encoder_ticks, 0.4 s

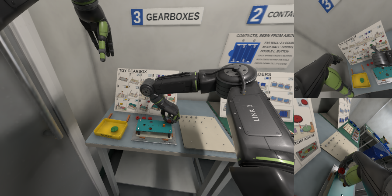R joints 121 39 -127 93 103 -111 162, 446 -330 60, -2 -2 -100, -50 -86 3, 16, tips 13 31 124, 24 62 125, 6 63 126, -10 43 56, -22 42 51. L joints 132 -10 -82 31 96 -92 26, 523 -82 390, -1 0 -100, -94 34 1, 96, tips 15 12 123, 21 -106 124, 4 -106 125, -13 -107 121, -28 -104 102. Torso joints 258. Base. Camera 104 -40 444, 79 -37 -50, -42 -91 0
3420,2490,605,3102,3216,786,3895,16,13,31,124,24,62,125,6,63,126,-10,43,56,-22,42,51,3549,1936,1120,2403,3144,1004,2349,96,15,12,123,21,-106,124,4,-106,125,-13,-107,121,-28,-104,102,258,0,0,2048

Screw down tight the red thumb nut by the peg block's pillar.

3420,2489,606,3099,3218,783,3895,4,14,30,124,24,63,125,6,64,126,-11,43,56,-22,42,51,3548,1936,1120,2403,3143,1004,2349,96,15,12,123,21,-106,124,4,-106,125,-13,-106,121,-28,-103,103,258,0,0,2048
